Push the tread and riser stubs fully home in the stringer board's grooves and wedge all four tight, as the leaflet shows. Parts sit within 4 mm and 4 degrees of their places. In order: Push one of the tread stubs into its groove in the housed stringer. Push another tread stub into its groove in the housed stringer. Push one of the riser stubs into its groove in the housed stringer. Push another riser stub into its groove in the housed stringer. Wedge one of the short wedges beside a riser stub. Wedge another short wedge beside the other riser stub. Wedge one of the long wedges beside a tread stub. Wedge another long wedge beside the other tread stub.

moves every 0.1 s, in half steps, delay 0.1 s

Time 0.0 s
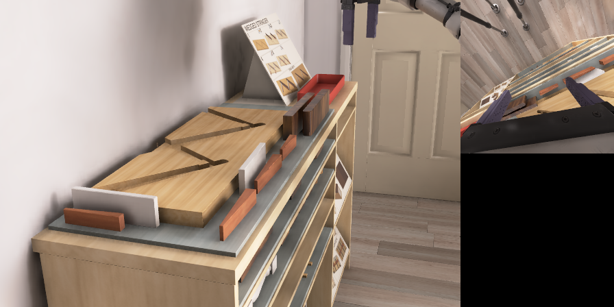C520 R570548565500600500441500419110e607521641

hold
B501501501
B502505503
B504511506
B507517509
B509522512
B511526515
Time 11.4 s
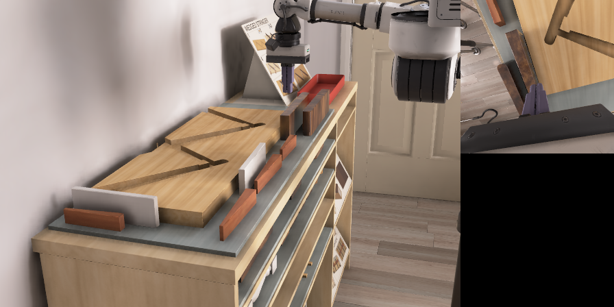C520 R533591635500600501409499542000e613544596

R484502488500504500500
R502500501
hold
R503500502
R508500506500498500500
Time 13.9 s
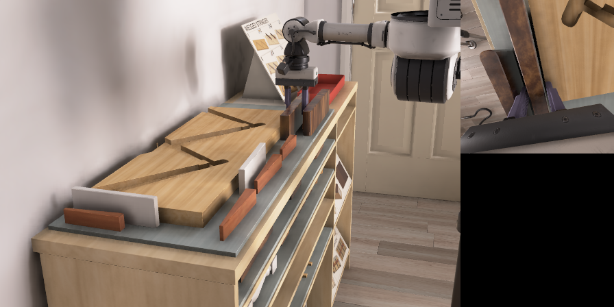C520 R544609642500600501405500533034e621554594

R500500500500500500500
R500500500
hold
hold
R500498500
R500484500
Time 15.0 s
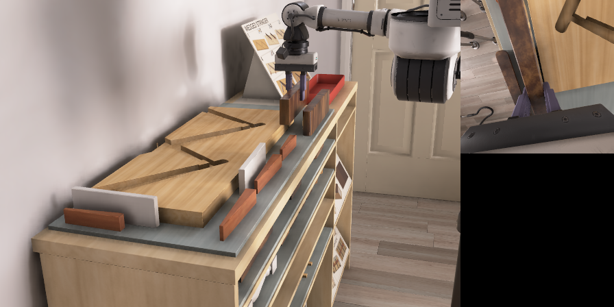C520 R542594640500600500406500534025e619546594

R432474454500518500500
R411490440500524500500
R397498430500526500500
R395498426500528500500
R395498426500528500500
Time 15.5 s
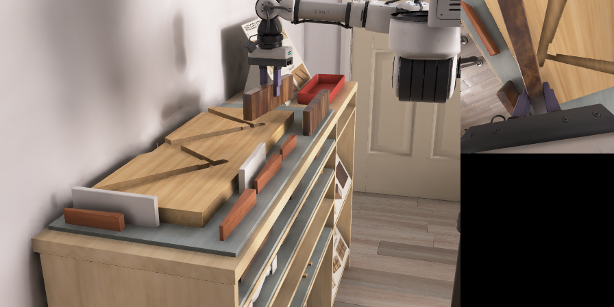C520 R516591623500600500417500556025e605543597

R394498428500528500500
R394498428500528500500
R394498428500528500500
R396498429500528500500
R401498433500528500500
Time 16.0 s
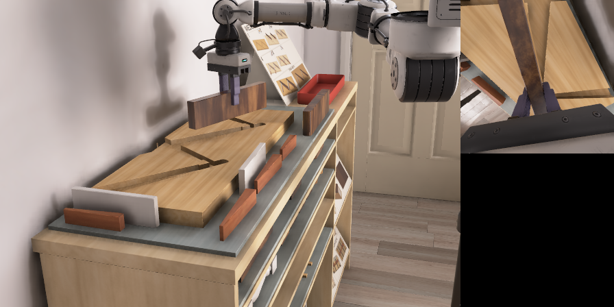C520 R491591606501600500432500573025e581540598

R417498441502522501500
R436498455500516503500
R464496475499510502500
R485498490
R497498498
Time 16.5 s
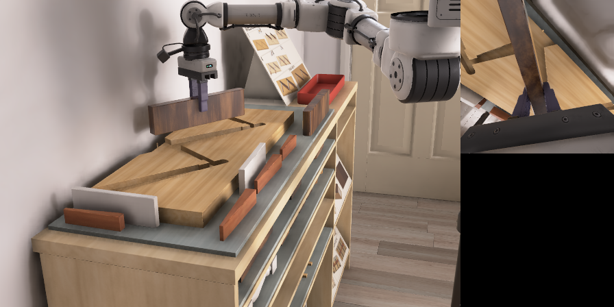C520 R477591596500600500443500582025e567540596

R498498499
hold
hold
R500516500502500501500
R501534498
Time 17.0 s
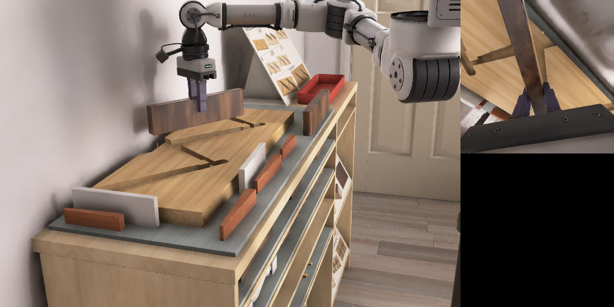C520 R477592596500600500443500582025e567540596

R501546498
R501542498
R500532497e498526503
R500522500e500522503
R500514500e502510501
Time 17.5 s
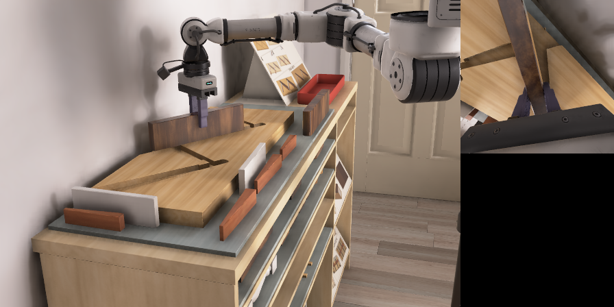C520 R477603596500600500443499582025e567546597

R502508501
R506502499
R510500500
R515500503
R519500508
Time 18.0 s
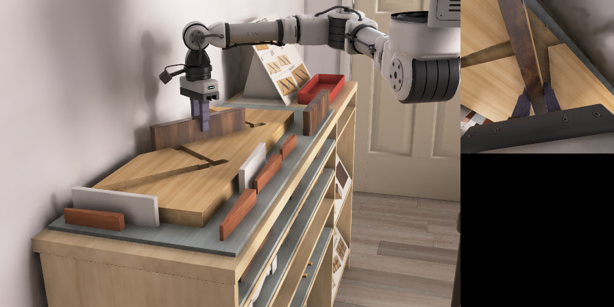C520 R478604596499600501443499582025e569547598

R528500515
R537500524
R544500528
R544500528
R537500524
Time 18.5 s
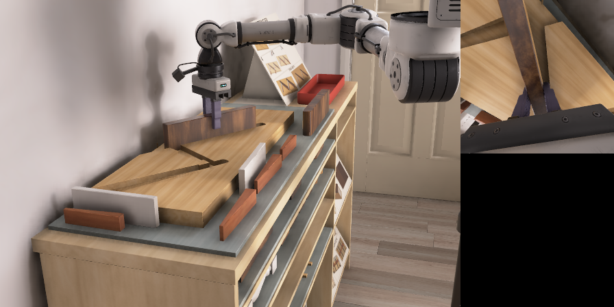C520 R487604602499600501443499582025e578546599

R531502519
R522502513
R518502510
hold
hold
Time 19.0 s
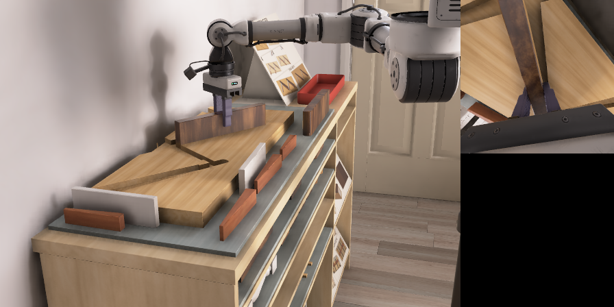C520 R492604606499600501443499582025e583546599

R502502501
R500504500498500499513
R498504499
hold
hold
hold
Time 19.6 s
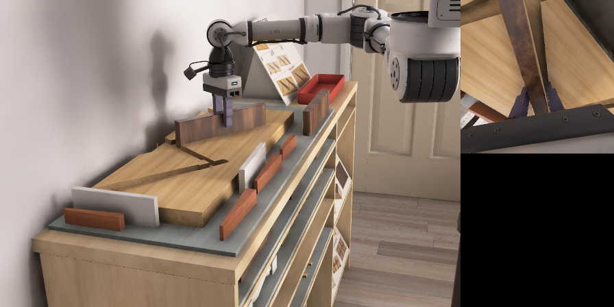C520 R492605606500600500443500582038e582547599

hold
R500496500
R500484500
R500468500
R502448501
R505436503500504500500
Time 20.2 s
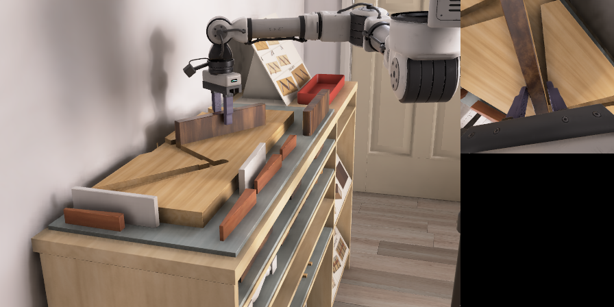C520 R492600606500600500443500582038e582544599

R516450512500518500500
R529476521500532500503
R547492533500550500500
R560498540500564500500
R569500544500574500500
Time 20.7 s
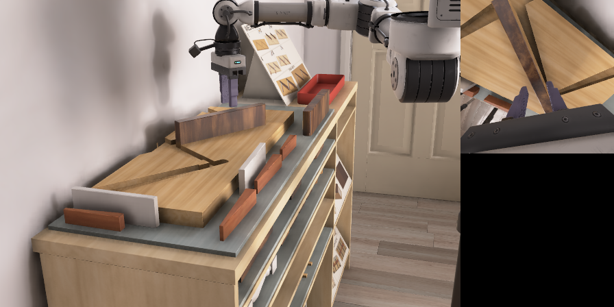C520 R499591611499600501468499595038e591539598

R571502545498576499500
R572500548498576499500
R572500548500576500500
R572500548500578500500
R571500545500578500500
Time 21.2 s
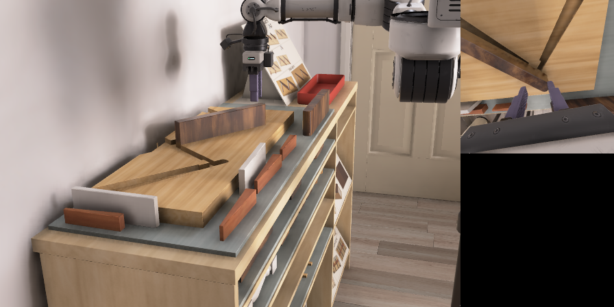C520 R518591623499600500536500593041e606537596

R573500546501576498500
R572500548501576498500
R572500548500576500500e541498487
R572500548500576500500
R573502546498576499500
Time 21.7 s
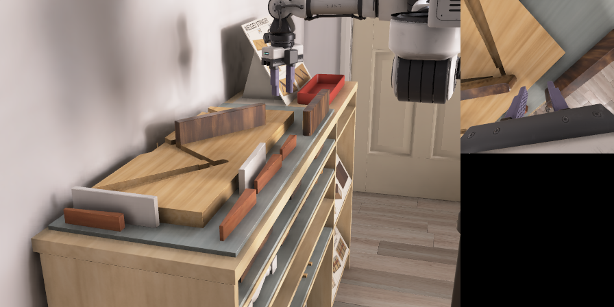C520 R537591635499600501587500548041e618535592

R570500547498576499500
R570502547500576500500
R568504546501572498500
R558514536501560498500
R542524527500546500500
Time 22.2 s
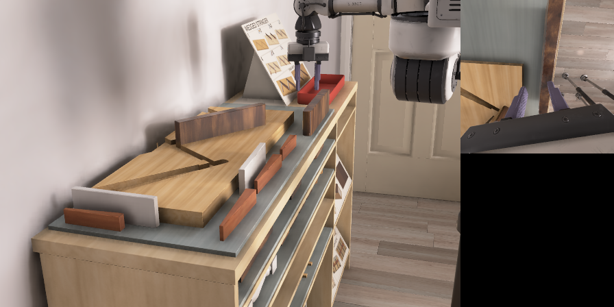C520 R555592647500600500599500483041e625534589

R525530517500528500500
R511528508500512500500
R502516501
hold
hold
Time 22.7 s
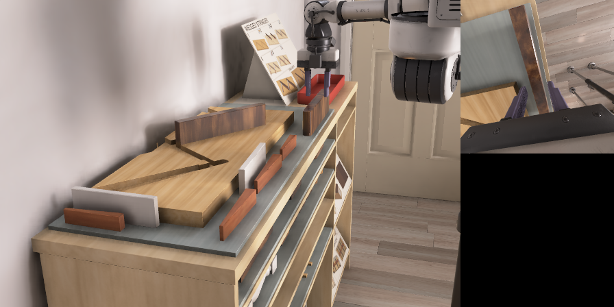C520 R560598650500600500594501466041e626536589

R500532497
R498558496
R498556496
R498532499501500498500
R500514500
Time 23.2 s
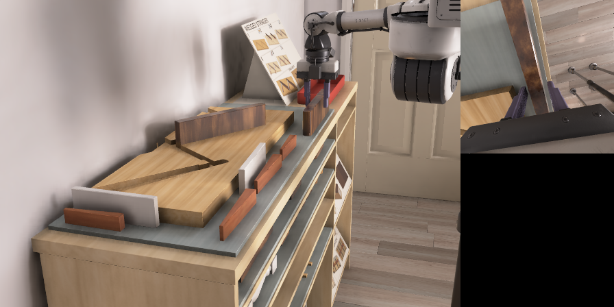C520 R559607649500600500594500466041e627540590

R500506500500500500460
hold
hold
hold
hold
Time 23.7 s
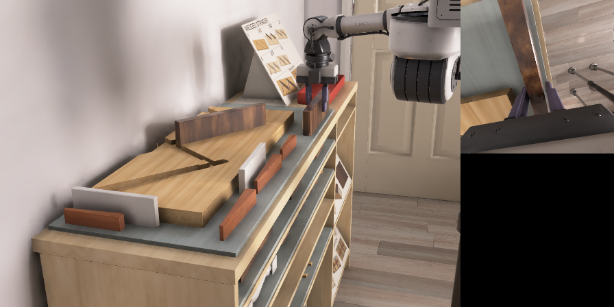C520 R559609649500600500594500466025e627541590

hold
R500498500
R498484499500498500500
R496466495500496500500
R487436476500488500500
R476414454500478500500
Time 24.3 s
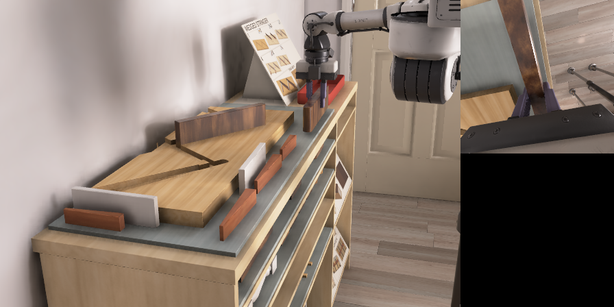C520 R558602647500600500595500470025e627537589

R460402428500464500500
R451406409500452500500
R444426399500446500500e500468490
R442450395500446500500
R439476396498446499500
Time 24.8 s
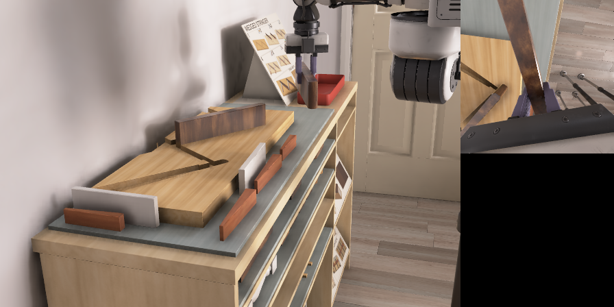C520 R546582625500600501599500511025e627527585

R436490396498446499500
R433498397499446502500
R430498397499446502500
R428498401499446502500
R424498403500446500500
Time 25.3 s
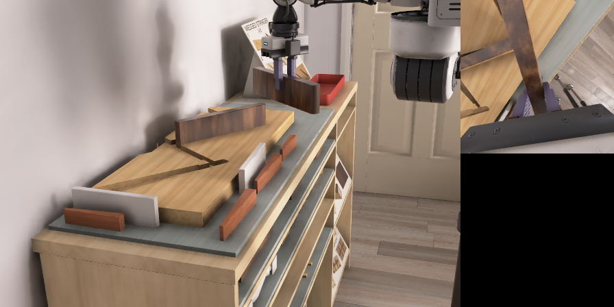C520 R528581598500600501583499556025e618526589

R421500403500446500500
R419500404500446500500
R415498406499446502500
R412498406499446502500
R408498408500446500500
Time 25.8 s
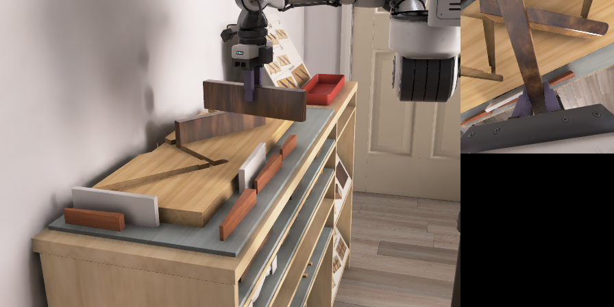C520 R506581573500600501546499589025e594525595

R405500409500448500500
R401500411500448500500
R400500413499446502500
R397498413499446502500
R394500414500448500500
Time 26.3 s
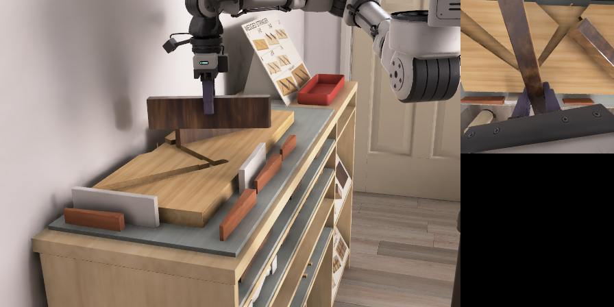C520 R480582550500600501498499600025e561527591

R392502414500448500500
R392508417499448502500
R401526425499452502500
R416542436499458502500
R442544457500472500500
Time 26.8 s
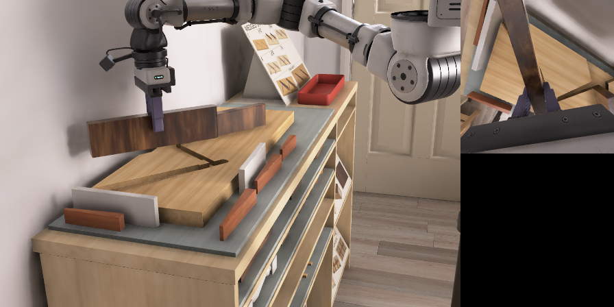C520 R454587529500600500455500589025e531533576

R466532479502486501500
R487516494500494503500
hold
hold
hold
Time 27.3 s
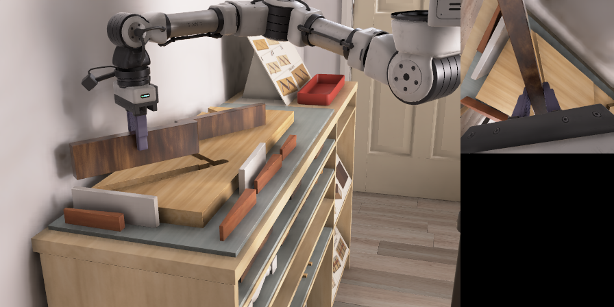C520 R450591526499600500449499586025e527536573

R502516501
R500536503500502500500
R502546501
R500542500
R500534500
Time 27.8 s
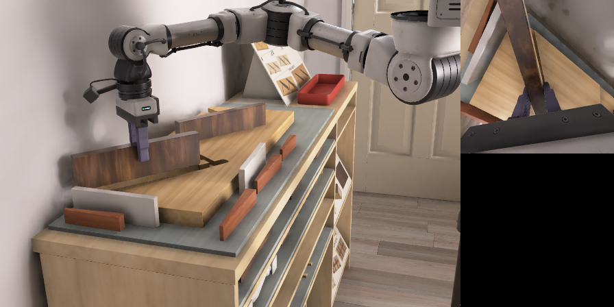C520 R450600526500600500450499586025e526540574

R501524498
R501514498
R500506500
R506502499500498500500
R513502495500494500500
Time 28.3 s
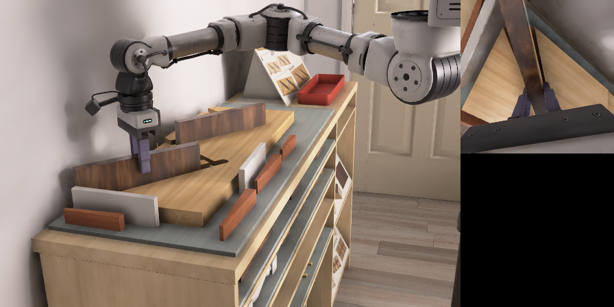C520 R450604526499600500449499586025e526542575

R521502495500492500500
R526504498498490499500
R535504510498492499500e524506522
R541502519498496499500e534506529
R545502527
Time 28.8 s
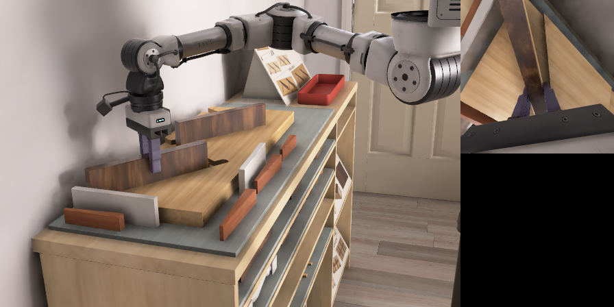C520 R457604528499600501443499582025e531542579

R545502527
R540504523
R531504519
R524504514
R518504510
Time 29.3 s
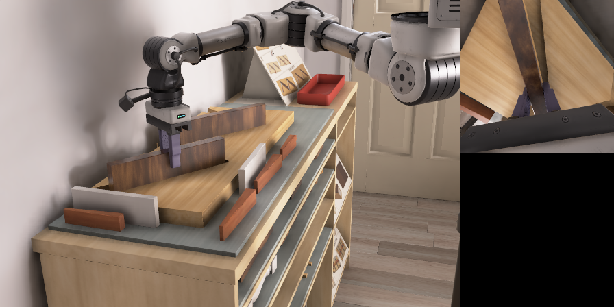C520 R465604533499600500443499582025e540541585

R511504505
hold
hold
R503504500
R500506497500500500513
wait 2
